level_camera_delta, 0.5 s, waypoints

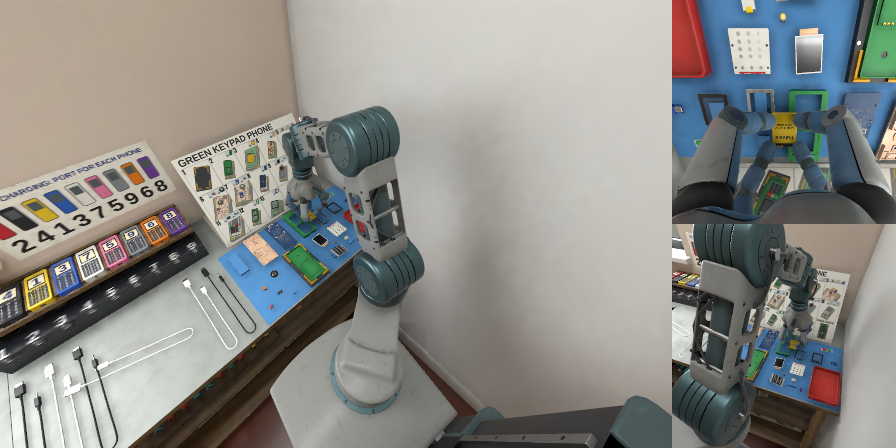R -97 615 590, 0 100 1, -100 0 2, 38, tips 0 -28 158, 29 0 158, 0 29 157, -28 0 157. Base. Camera 666, 0 76 65, 100 0 0

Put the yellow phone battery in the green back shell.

R513497363499499500485t500503499i496500498m500497499r503500499 B500500500
